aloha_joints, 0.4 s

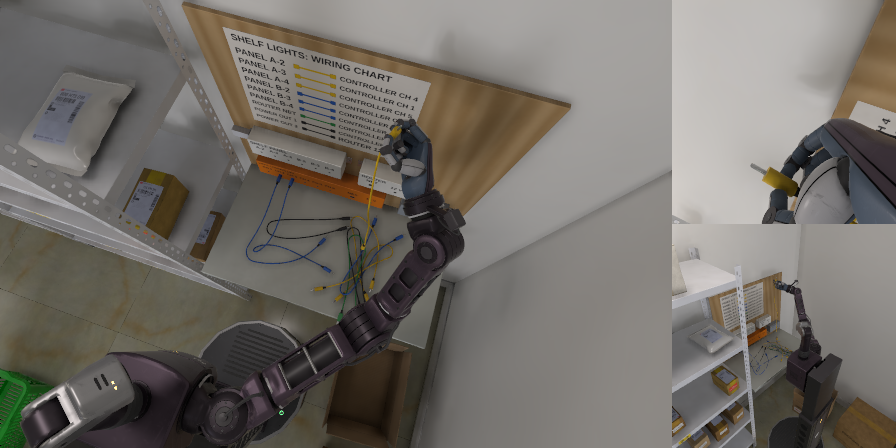R joints 86 42 -11 65 99 -57 78, 572 -293 1514, 16 88 45, 99 -16 -4, 2, tips 15 28 91, 16 47 92, 5 38 54, -9 36 48, -18 35 44. Torso joints 695. Base. Camera 250 -314 1977, 31 10 -94, 31 -95 1
[1.506, 0.733, -0.192, 1.137, 1.731, -0.994, 1.353, 0.02, 0.015, 0.028, 0.091, 0.016, 0.047, 0.092, 0.005, 0.038, 0.054, -0.009, 0.036, 0.048, -0.018, 0.035, 0.044, 0.695, 0.000, 0.000, 0.000]

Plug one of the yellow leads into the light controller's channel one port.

[1.506, 0.733, -0.191, 1.136, 1.732, -0.994, 1.353, 0.00, 0.016, 0.033, 0.089, 0.016, 0.043, 0.090, 0.005, 0.038, 0.054, -0.009, 0.035, 0.048, -0.018, 0.035, 0.044, 0.695, 0.000, 0.000, 0.000]
